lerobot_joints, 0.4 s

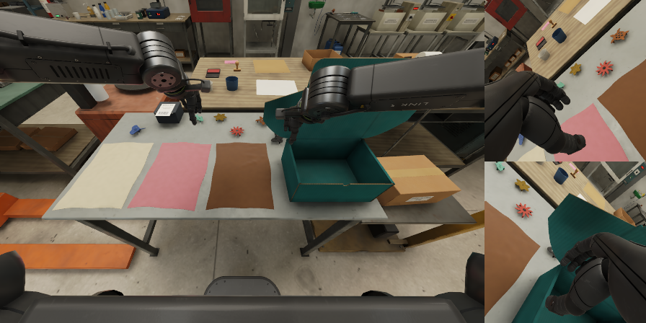R joints 129 42 -124 121 -106 62 -98, 505 -141 254, 0 0 -100, 100 0 0, 44, tips 12 11 104, 18 68 105, 3 68 105, -10 69 102, -23 71 92. L joints 132 37 -125 108 83 -58 72, 551 140 289, 0 0 -100, -100 0 0, 45, tips 12 -10 104, 18 -68 106, 3 -68 105, -10 -69 102, -23 -70 92. Torso joints 759. Base. Head 0 50. Camera 131 0 575, 64 0 -77, 0 -100 0
{"right_j1.pos": 129.3, "right_j2.pos": 42.4, "right_j3.pos": -123.8, "right_j4.pos": 120.9, "right_j5.pos": -106.4, "right_j6.pos": 62.0, "right_j7.pos": -97.9, "right_grip.pos": 55, "right_thumb_x.pos": 12.2, "right_thumb_y.pos": 11.2, "right_thumb_z.pos": 104.0, "right_index_x.pos": 17.6, "right_index_y.pos": 68.2, "right_index_z.pos": 105.2, "right_middle_x.pos": 3.4, "right_middle_y.pos": 68.1, "right_middle_z.pos": 104.8, "right_ring_x.pos": -10.4, "right_ring_y.pos": 68.9, "right_ring_z.pos": 102.3, "right_little_x.pos": -22.9, "right_little_y.pos": 70.5, "right_little_z.pos": 91.7, "left_j1.pos": 132.0, "left_j2.pos": 37.1, "left_j3.pos": -125.3, "left_j4.pos": 108.5, "left_j5.pos": 83.0, "left_j6.pos": -58.3, "left_j7.pos": 72.0, "left_grip.pos": 56, "left_thumb_x.pos": 12.2, "left_thumb_y.pos": -10.4, "left_thumb_z.pos": 104.4, "left_index_x.pos": 17.6, "left_index_y.pos": -68.0, "left_index_z.pos": 105.7, "left_middle_x.pos": 3.5, "left_middle_y.pos": -68.1, "left_middle_z.pos": 105.3, "left_ring_x.pos": -10.4, "left_ring_y.pos": -69.1, "left_ring_z.pos": 102.2, "left_little_x.pos": -22.9, "left_little_y.pos": -70.4, "left_little_z.pos": 91.8, "t1.pos": 759.0, "forward.pos": 0.0, "left.pos": 0.0, "turn_left.pos": 0.0, "pan.pos": 0.1, "tilt.pos": 50.0}

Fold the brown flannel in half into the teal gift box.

{"right_j1.pos": 121.2, "right_j2.pos": 33.6, "right_j3.pos": -123.9, "right_j4.pos": 118.2, "right_j5.pos": -114.4, "right_j6.pos": 60.6, "right_j7.pos": -87.4, "right_grip.pos": 55, "right_thumb_x.pos": 12.1, "right_thumb_y.pos": 10.9, "right_thumb_z.pos": 104.1, "right_index_x.pos": 17.6, "right_index_y.pos": 68.5, "right_index_z.pos": 105.2, "right_middle_x.pos": 3.4, "right_middle_y.pos": 67.2, "right_middle_z.pos": 104.2, "right_ring_x.pos": -10.5, "right_ring_y.pos": 68.9, "right_ring_z.pos": 102.3, "right_little_x.pos": -22.9, "right_little_y.pos": 70.6, "right_little_z.pos": 91.2, "left_j1.pos": 121.9, "left_j2.pos": 35.3, "left_j3.pos": -125.4, "left_j4.pos": 111.4, "left_j5.pos": 69.4, "left_j6.pos": -56.7, "left_j7.pos": 83.7, "left_grip.pos": 56, "left_thumb_x.pos": 12.2, "left_thumb_y.pos": -10.1, "left_thumb_z.pos": 104.5, "left_index_x.pos": 17.6, "left_index_y.pos": -68.2, "left_index_z.pos": 105.7, "left_middle_x.pos": 3.4, "left_middle_y.pos": -68.0, "left_middle_z.pos": 105.3, "left_ring_x.pos": -10.5, "left_ring_y.pos": -68.9, "left_ring_z.pos": 102.2, "left_little_x.pos": -23.0, "left_little_y.pos": -70.6, "left_little_z.pos": 92.2, "t1.pos": 759.9, "forward.pos": 0.0, "left.pos": 0.0, "turn_left.pos": 0.0, "pan.pos": 0.1, "tilt.pos": 50.0}
